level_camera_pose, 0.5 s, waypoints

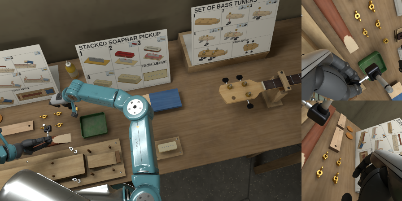R -398 1145 412, 0 100 -1, -99 0 16, 24, tips 16 19 107, 17 72 108, 6 43 74. L -430 1081 248, 90 12 42, 12 -99 3, 0, tips 16 -40 124, 24 -55 125, 7 -54 125. Base. Camera 1273, 0 93 36, 100 0 0
R400786353500600499401500516024t500500500i500500500m500500500 L393770312590512542512401503000t500500500i500500500m500500500 B500500500

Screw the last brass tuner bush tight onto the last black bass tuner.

R404807362500600500404500528019t500502500m501500500 Lt501485494i498508497m499507497
